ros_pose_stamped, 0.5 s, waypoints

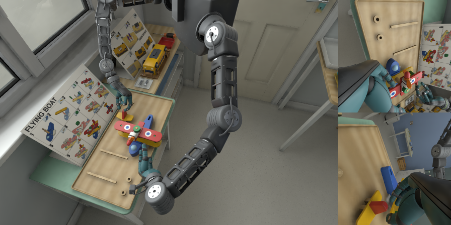R 489 121 94, 44 47 -77, -73 68 0, 24, tips 15 27 125, 24 66 125, 7 66 125, -10 40 66. L 480 439 180, -25 -96 11, -26 18 95, 32, tips 15 -14 125, 15 -79 126, 6 -43 74, -10 -40 66. Base. Camera 500 781 867, -23 -55 -81, -91 42 -3
right_pose: {position: {x: 0.4887, y: 0.1209, z: 0.0935}, orientation: {x: -0.376, y: 0.861, z: 0.138, w: 0.313}}
right_gripper: {position: 0.0241}
right_thumb: {thumb_x: 0.0149, thumb_y: 0.0272, thumb_z: 0.1247}
right_index: {index_x: 0.0238, index_y: 0.0662, index_z: 0.1253}
right_middle: {middle_x: 0.0068, middle_y: 0.0665, middle_z: 0.1248}
right_ring: {ring_x: -0.0097, ring_y: 0.0401, ring_z: 0.0659}
left_pose: {position: {x: 0.4804, y: 0.4385, z: 0.1804}, orientation: {x: 0.640, y: -0.182, z: 0.016, w: 0.746}}
left_gripper: {position: 0.0320}
left_thumb: {thumb_x: 0.0146, thumb_y: -0.0143, thumb_z: 0.1245}
left_index: {index_x: 0.0151, index_y: -0.0792, index_z: 0.1259}
left_middle: {middle_x: 0.0063, middle_y: -0.0433, middle_z: 0.0741}
left_ring: {ring_x: -0.0101, ring_y: -0.0403, ring_z: 0.0660}
base: {forward: 0.0000, left: 0.0000, turn_left: 0.000}

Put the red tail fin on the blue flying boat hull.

right_pose: {position: {x: 0.4868, y: 0.1223, z: 0.0628}, orientation: {x: -0.376, y: 0.861, z: 0.137, w: 0.313}}
right_thumb: {thumb_x: 0.0149, thumb_y: 0.0273, thumb_z: 0.1248}
right_index: {index_x: 0.0236, index_y: 0.0668, index_z: 0.1254}
right_middle: {middle_x: 0.0063, middle_y: 0.0660, middle_z: 0.1253}
right_ring: {ring_x: -0.0097, ring_y: 0.0401, ring_z: 0.0660}
left_pose: {position: {x: 0.4806, y: 0.4385, z: 0.1803}, orientation: {x: 0.640, y: -0.183, z: 0.016, w: 0.746}}
left_gripper: {position: 0.0319}
left_thumb: {thumb_x: 0.0147, thumb_y: -0.0143, thumb_z: 0.1245}
left_index: {index_x: 0.0152, index_y: -0.0793, index_z: 0.1259}
left_middle: {middle_x: 0.0062, middle_y: -0.0434, middle_z: 0.0742}
left_ring: {ring_x: -0.0101, ring_y: -0.0403, ring_z: 0.0661}
base: {forward: -0.0001, left: 0.0001, turn_left: 0.000}
